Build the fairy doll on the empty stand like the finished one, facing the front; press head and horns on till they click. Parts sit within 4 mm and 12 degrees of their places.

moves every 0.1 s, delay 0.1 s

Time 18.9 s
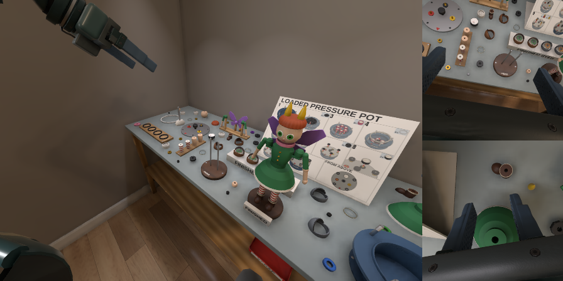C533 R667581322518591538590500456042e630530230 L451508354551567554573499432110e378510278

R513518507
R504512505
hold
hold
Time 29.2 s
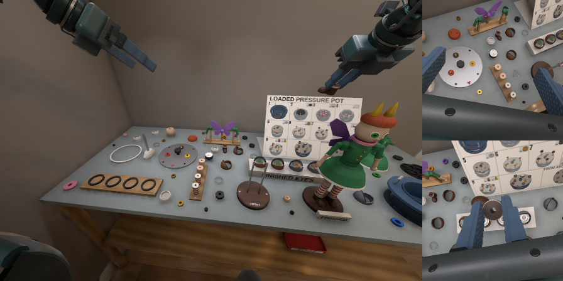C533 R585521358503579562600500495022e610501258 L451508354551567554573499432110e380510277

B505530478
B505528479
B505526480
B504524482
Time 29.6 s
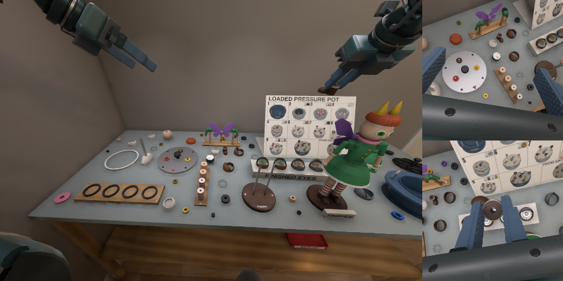C533 R585521358503579562600500495022e610501258 L451508354551567554573499432110e379510277

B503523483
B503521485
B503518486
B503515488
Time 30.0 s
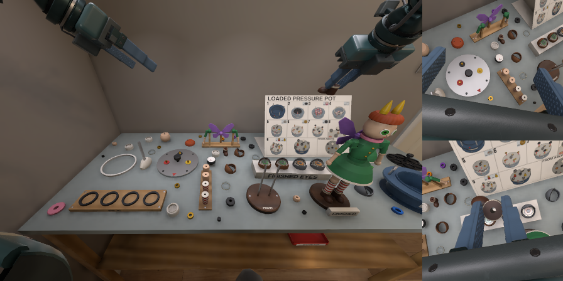C533 R585521358504579562600500495022e610501258 L451508354551567554573499432110e379510278

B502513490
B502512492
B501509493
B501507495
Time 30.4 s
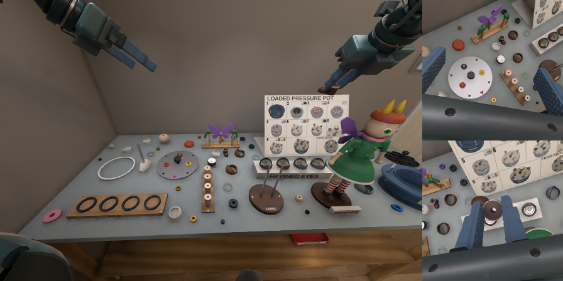C533 R585521358503579562600500495022e610501258 L451508354551567554573499432110e379510278

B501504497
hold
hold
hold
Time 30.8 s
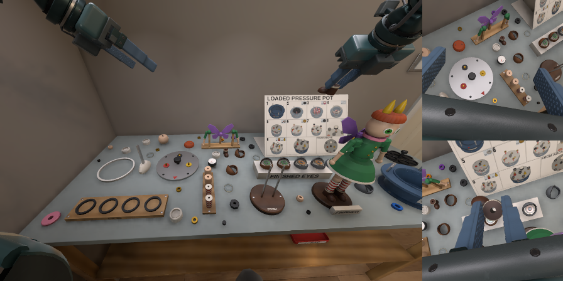C533 R585521358504579562600500495022e609501258 L451508354551567554573499432110e379510278

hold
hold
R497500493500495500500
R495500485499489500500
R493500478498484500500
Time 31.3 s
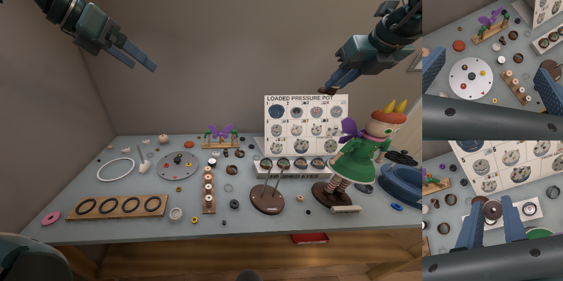C533 R584521357502579562600500497022e610502257 L451508354551567554573499432110e379510278

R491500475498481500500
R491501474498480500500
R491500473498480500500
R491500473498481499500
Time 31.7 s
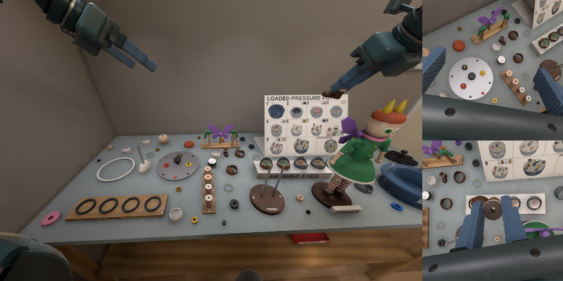C533 R581521348487580558597500523022e616506251 L451508354551567554573499432110e379510278

R491500473498481499500
R492501473497480499500
R492501473498480499500
R492501473498481499500
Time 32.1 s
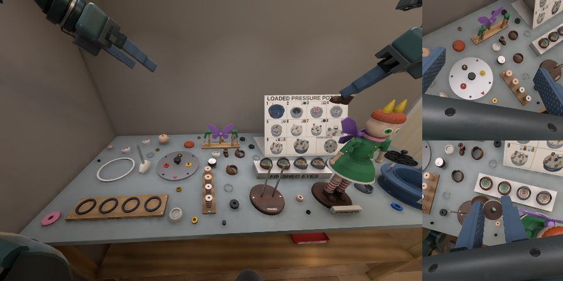C533 R577521336472582550587500549022e620509247 L451508354551567554573499432110e378510278

R492500473498481499500e504502492
R492501475498480498500
R492503476498480498500
R492506480499481498500
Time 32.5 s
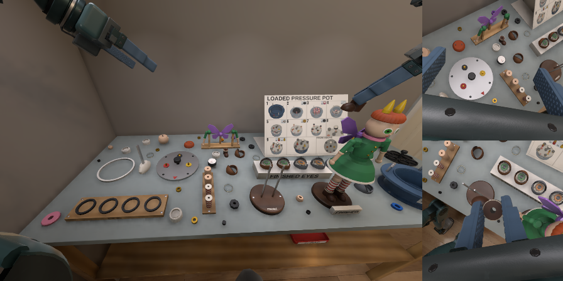C533 R574521325461584538570500572022e622511243 L451508354551567554573499432110e379510278

R492508485499481499500
R491511490499481499500
R491514495498481498500
R491517500499481498500
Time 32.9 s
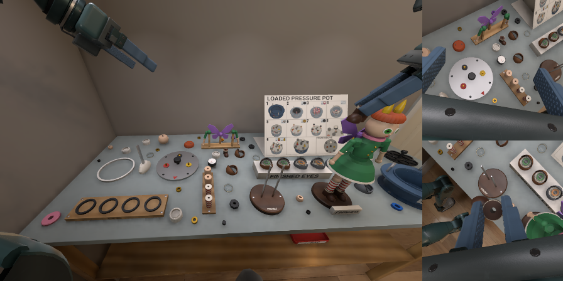C533 R570524318454585525547500588022e622514244 L451508354551567554573499432110e378510279

R491519504499480498500
R491522507500480498500
R490523509500481498500
R490523510500481498500e491502520
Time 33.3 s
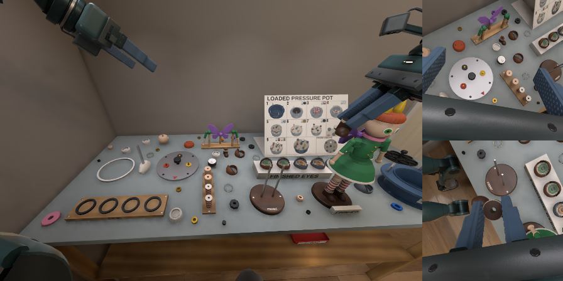C533 R567532319451587510520500598022e621516251 L451508354551567554573499432110e378510278

R491523510500481497500
R491523510500481497500
R491523510500481498500
R491523510501481498500
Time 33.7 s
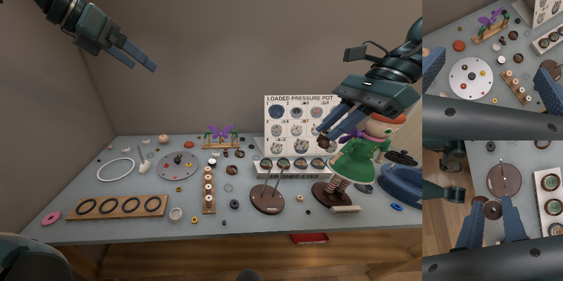C533 R563542323454588496492500600022e616518259 L451508354551567554573499432110e378510278

R492523510501481498500
R492523510501481498500
R492523510501481498500
R493520509501483498500
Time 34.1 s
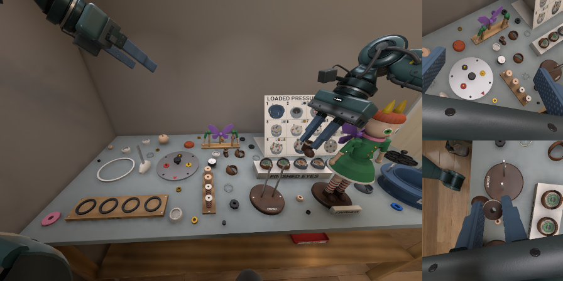C533 R559552327458590484464500593022e611521269 L451508354551567554573499432110e378510278

R494516508501487498500
R497510504501492499500
hold
R500500500500500500500
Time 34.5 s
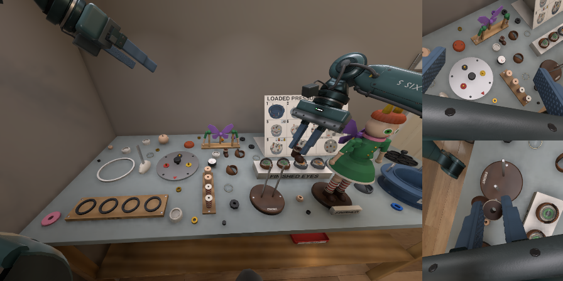C533 R557559330464591477446500584022e606523275 L451508354551567554573499432110e378510278

hold
R498500500
R491504497
R483508493
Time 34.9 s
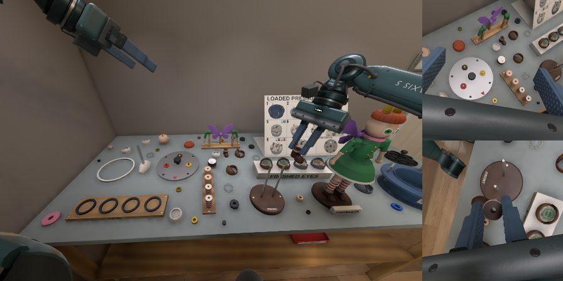C533 R556559330464591477446500584022e606523275 L451508354551567554573499432110e378510278

R482512493e500501500
R487514495
R493509497
hold
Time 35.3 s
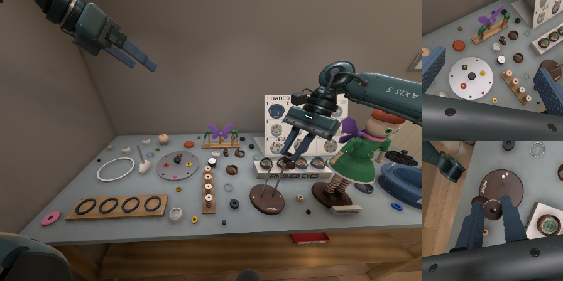C533 R550563328465591478446500584022e606524275 L451508354551567554573499432110e379510278

hold
R500500500
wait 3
R500501501
hold
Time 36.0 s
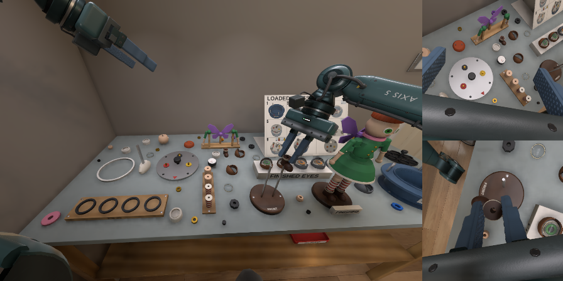C533 R549564327464591477446500584022e606524275 L451508354551567554573499432110e379510278

R500500501499499500500
hold
R499500500500500500500
R500500499
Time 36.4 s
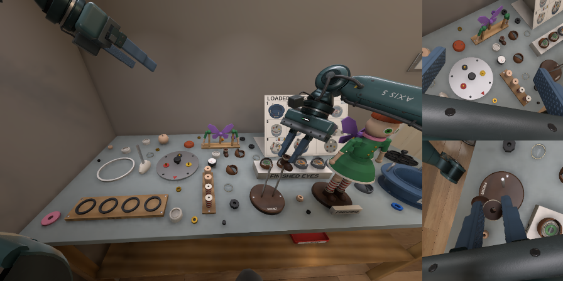C533 R549564328465590476446501584022e606524275 L451508354551567554573499432110e379510278

R500501498
R500502498
R500504499
R500505499
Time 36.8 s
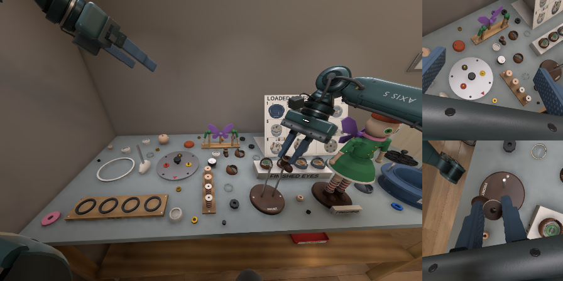C533 R549565327464591477446500584022e606525275 L451508354551567554573499432110e379510278

R500506500
R500505500
R500504500500499500500
R500502500
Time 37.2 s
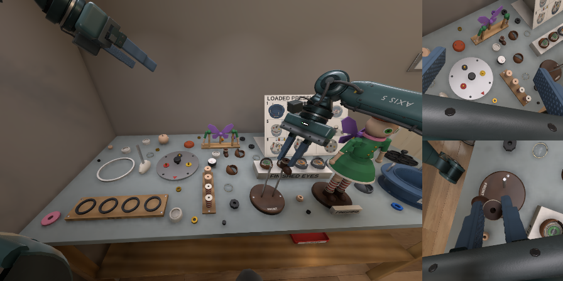C533 R549567327464591477446500584022e607526275 L451508354551567554573499432110e379510278

R500501500
hold
hold
R500505500
R500514500
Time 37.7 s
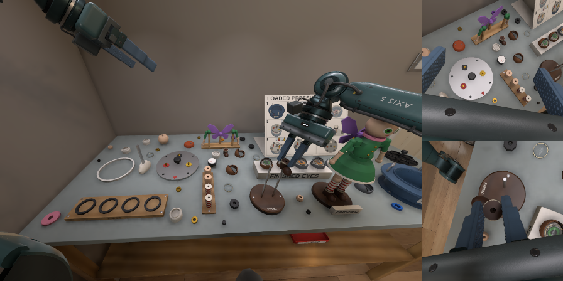C533 R549568327465591477445500584022e607526275 L451508354551567554573499432110e379510278

R500526500
R500536500
R500543500
R500545501
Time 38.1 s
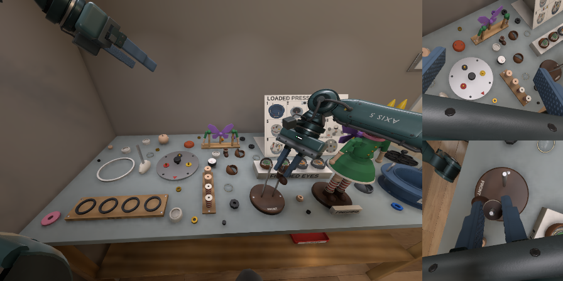C533 R549580327465591477445500584022e608531275 L451508354551567554573499432110e379510278

R501545501
R500544501
R500536501
R500522501
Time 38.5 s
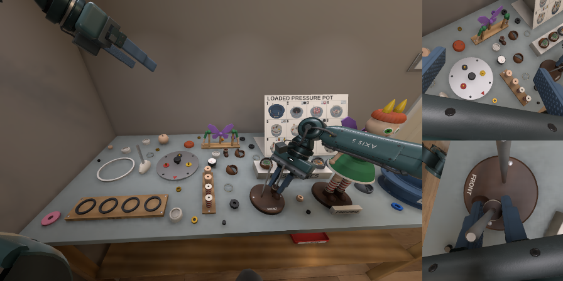C533 R549598327465590476445500584022e608540276 L451508354551567554573499432110e379510279

R500509501
hold
R500501501
hold
hold
R500500500500500500500
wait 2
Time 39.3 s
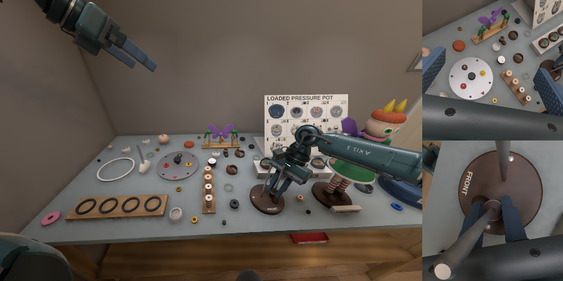C533 R549602327465591476445500584022e608542276 L451508354551567554573499432110e379510279

hold
R500500500500500500514 L500500500500500500460
L500500500500500500460
L500500500500500500460
L500500500500500500460
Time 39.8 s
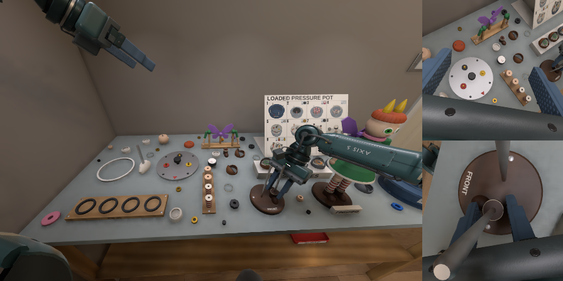C533 R549602327465591476445500584036e608542276 L451508354551567554573499432092e379510278

L500500500500500500460
L500500500500500500463
hold
hold
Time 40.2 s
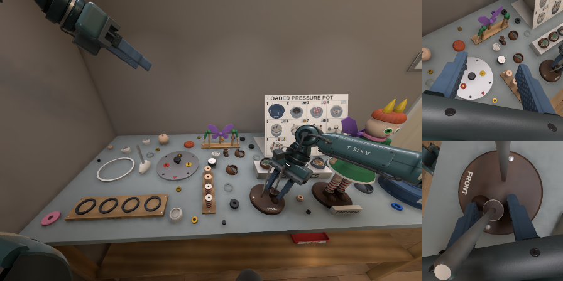C533 R549602327465591476445500584036e608542276 L451508354551567554573499432056e379510278

hold
hold
R501498501 L502503501
R504492503 L508511505499500501500
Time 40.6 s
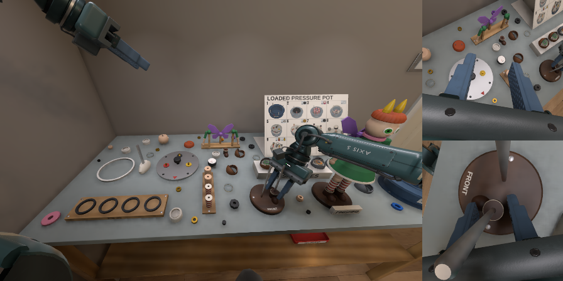C533 R549602327465591476445500584036e608542276 L451508354551567554573499432042e379510278

R507483505 L516522510499501503500
R510475507 L525533514498501503500
R511469507500501500500 L530539516497501503500
R511462506 L531542518496501503500
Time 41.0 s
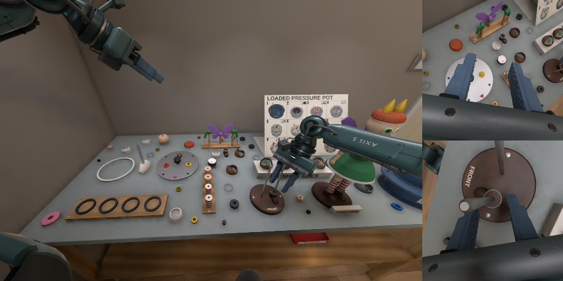C533 R552594329465591476445500584036e608540276 L459518358549570552573500431042e381509282

R509456503500502500500 L531542518496502503500e519492520
R507450500500504500500 L531542517497502503500
R505445498500505500500 L531541517497501503500
R504443497500505500500e499474496 L531542517497501503500
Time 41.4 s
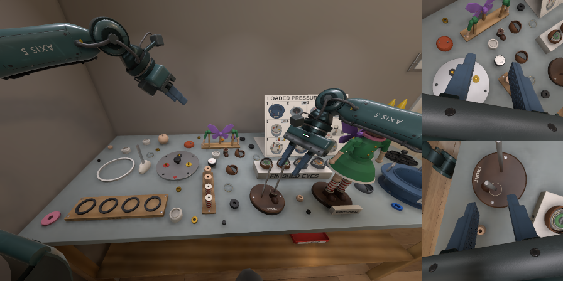C533 R556575330464591478449500586036e608532275 L472536365546575547571500430042e389507291

R504444498500505500500e497472496 L531542518497501503500
R504444498500505500500 L531542517497501504500
R504444498500504500500 L531541518496501504500
R504444497500504500500 L531541518496501503500
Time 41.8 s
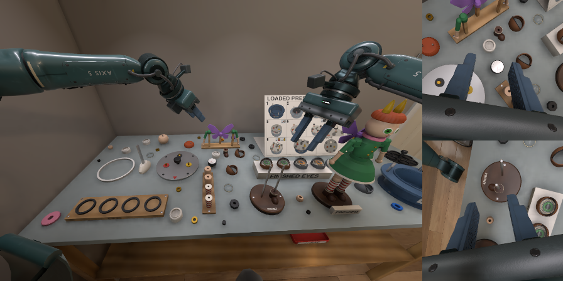C533 R558551330462591481456500590036e607522273 L485554373543580542570500429042e401506302

R504444497500505499500 L531541517497501503500
R505444497500506500500e486469497 L531541517497501503500
R507446497500508500500e485466493 L531541517497502503500
R511449496500512499500e488469490 L530540517497501503500
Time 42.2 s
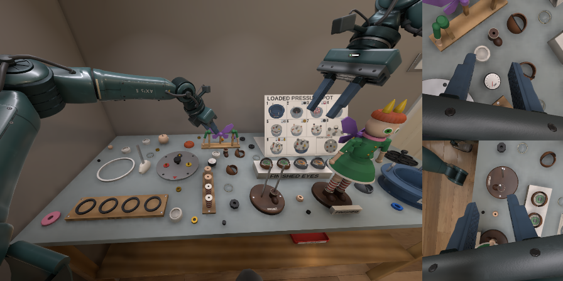C533 R560527329461591485463500593036e603510272 L498571380539584537569500427042e416511313

R514457494500516499500e494475487 L527537516498501503500
R517470493500518499500 L522533514
R518484493500519499500 L516528511499500501500
R518494494500519499500 L510520508
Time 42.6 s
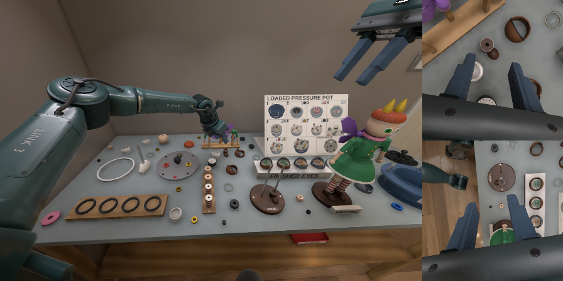C533 R566511326460592494486500599036e600500267 L508587386537586534568500426042e432520320

R519499493500520499500 L506513505500500500500
R519501493500520499500
R518500493500519499500 L501501501
R518500493500519499500
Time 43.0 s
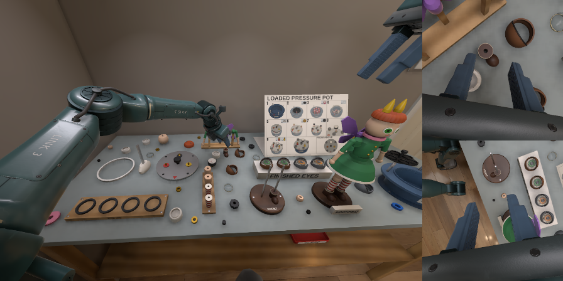C533 R574510323462592506514500599036e607500259 L510591388537587534568500426042e436525321

R519500493500519499500
R519500493500520499500
R519500493499520500500
R519500493499519500500e509500481
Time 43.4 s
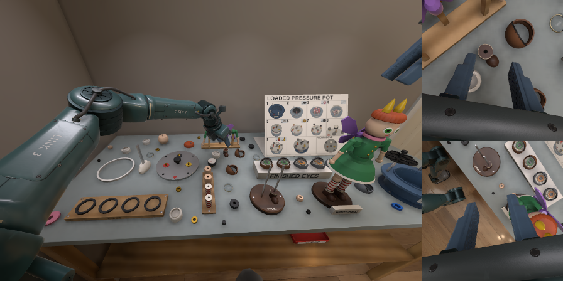C533 R582510320466593516542500591036e613501251 L511591388537587534568500426042e436525321

R520500493499519499500
R519500493499519499500
R519500493500519499500
R520501493500519499500
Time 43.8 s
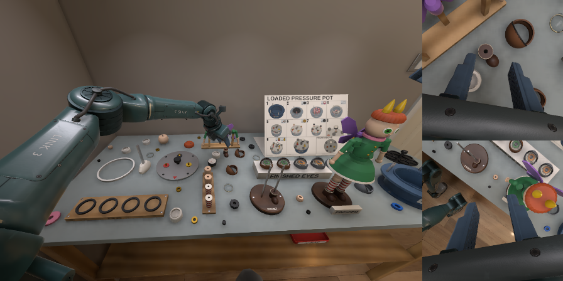C533 R590510318472593524565500576036e616501244 L511591388537587534568500426042e436525321

R520500492499519499500
R520500492499520500500
R519500492499520500500
R520501492499519500500
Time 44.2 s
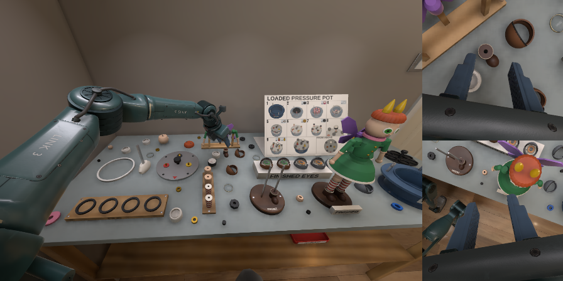C533 R598510314481593530584500554036e619503238 L510591388537587534568500426042e436525321

R520500492498519499500
R520501492498519499500
R519503491499520500500e503501488
R520509491499520500500e504503486
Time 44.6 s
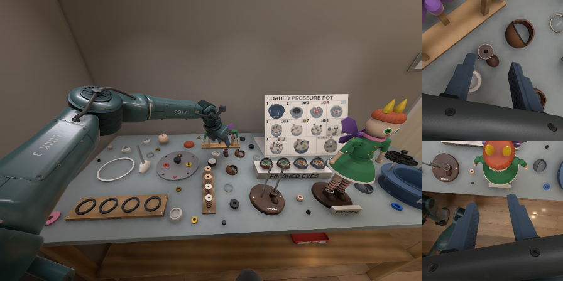C533 R607511311490594532596500528036e620504234 L511591388537587534568500426042e436525321

R520518492499519500500
R519532493499518500500
R517545493499516500500
R513552494499513500500
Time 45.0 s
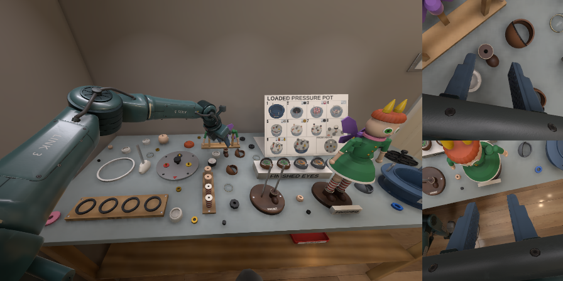C533 R615520307500595532600500501036e624508228 L510591388537587534568500426042e436525321

R509555496499510500500
R508556497499508500500
R508556497500507500500
R507556497500507500500
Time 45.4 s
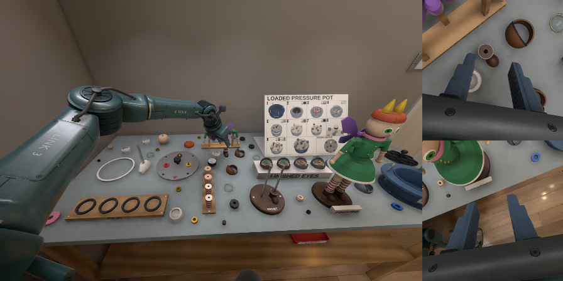C533 R619544306504595531599500487036e629521221 L510591388537587534568500426042e436525321

R506552497499506500500
R505541498499505500500
R504528498500504500500
R502513499
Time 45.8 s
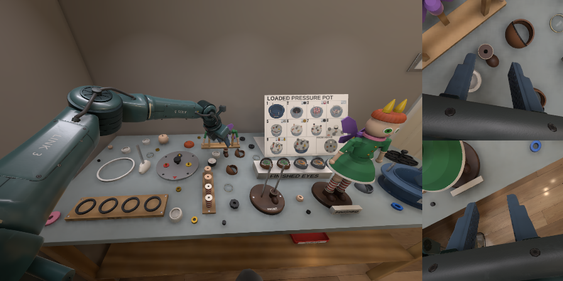C533 R621563304507595530598500478036e630530216 L510591388537587534568500426042e436525321

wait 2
R500500500
R500500500
L500504502500502500500
L499513507500506500500
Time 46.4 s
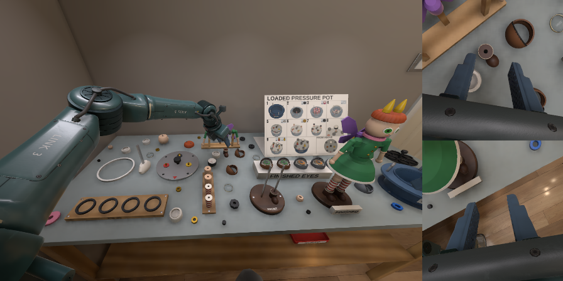C533 R622565304507595530597500477036e631532216 L511591388537587534567500426042e436525321

L500522511500508500500
L504526511500506500500
L508525510500503500500
L509522508
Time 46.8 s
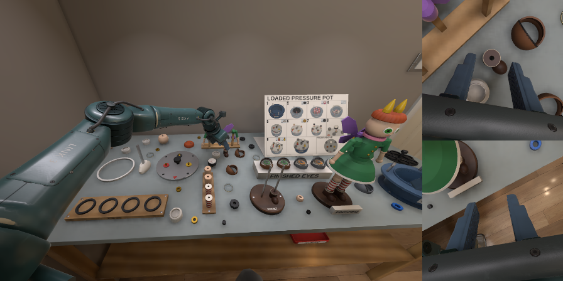C533 R622565304507595530597500477036e631532215 L512600392540587530560500420042e439533323

L507517506
L504509503
L501502501
hold
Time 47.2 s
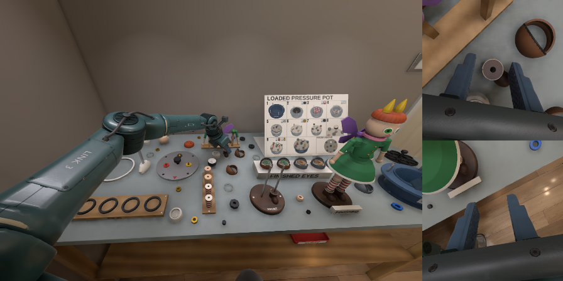C533 R622565304507595530597500477036e631532215 L514606394540587530560500420042e445539323

hold
L500500500500500500460
L500500500500500500460
L500500500500500500462
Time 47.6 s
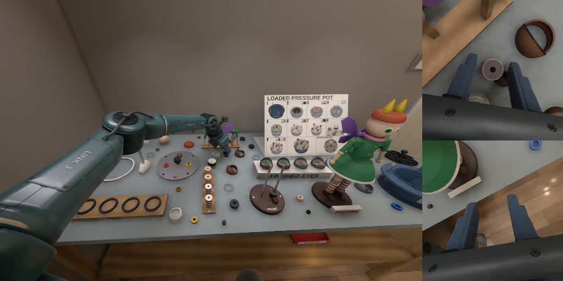C533 R622565304507595530597500477036e631532216 L514606394540587530560500420034e445539323

hold
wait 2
L500498500
L499491500
L501482495
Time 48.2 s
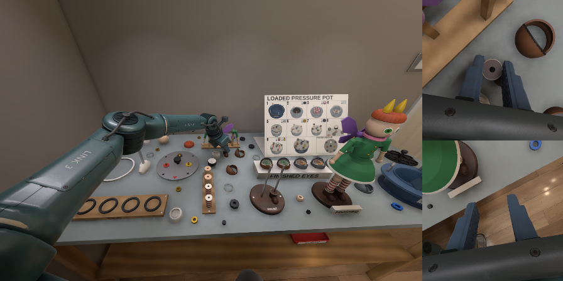C533 R622565304507595530597500477036e631532216 L514606394540587530560500420022e445539323

L505475483500501500500e490473498
L509472469500502500500e485466496
Re499495499 L511471459500502500500
L513473454500502500500
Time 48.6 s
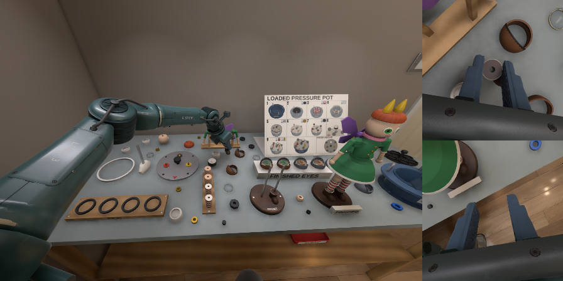C533 R622565304507595530597500477036e631532216 L516596388540587530559500419022e441529322

L513473453500502500500
L513474453499502500500
L513474453499502501500
L514474452499502501500
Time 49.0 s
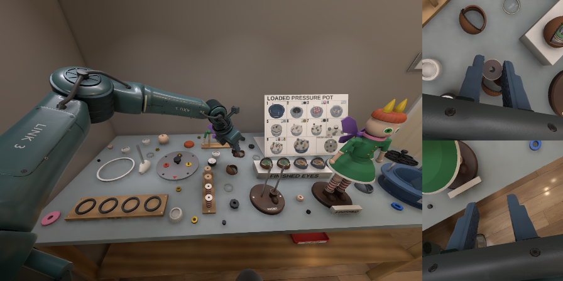C533 R622565304507595530597500477036e630530215 L521585369541586529557500418022e436515318

L514474452500502500500
L514474453500502500500
L513474453500502500500
L513474452499502500500e506473484
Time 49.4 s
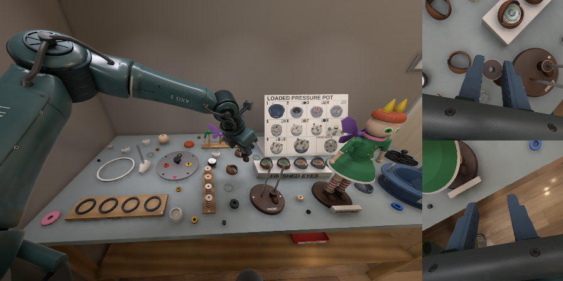C533 R622565304507595530597500477036e630530215 L527574349542586528555501417022e436503313

L513474452499502500500e507474483
L512476457500502500500e507478484
L510481465500502500500e506484487
L507488477
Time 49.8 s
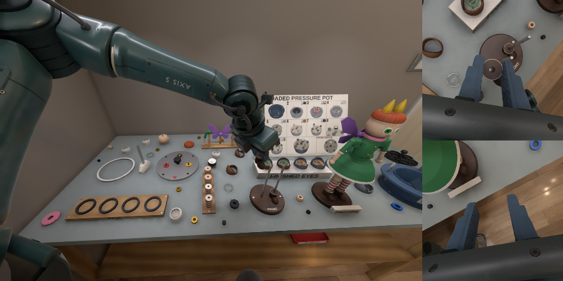C533 R622566304507595530597500477036e630530215 L533563330542586527553500415022e439492306

L503495489
L501499497
hold
hold
